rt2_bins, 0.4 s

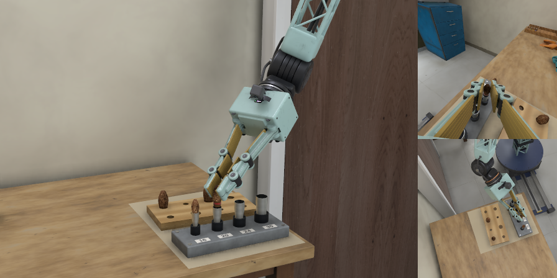R 806 -432 900, 71 35 -60, 44 -90 0, 17. Camera 1323 561 1311, -43 -86 -27, -90 44 1

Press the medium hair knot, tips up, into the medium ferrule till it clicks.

0 128 128 110 128 128 128 254
